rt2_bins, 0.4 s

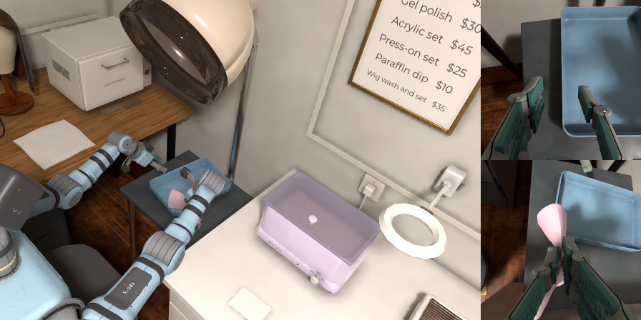R 584 82 795, 18 52 -84, 98 1 22, 5. L 663 332 719, 64 -9 -77, -15 -99 -1, 45. Camera -64 -542 1780, 62 43 -66, 66 -74 14

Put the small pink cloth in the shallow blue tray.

0 128 128 128 128 128 128 241 128 127 113 128 128 128 160
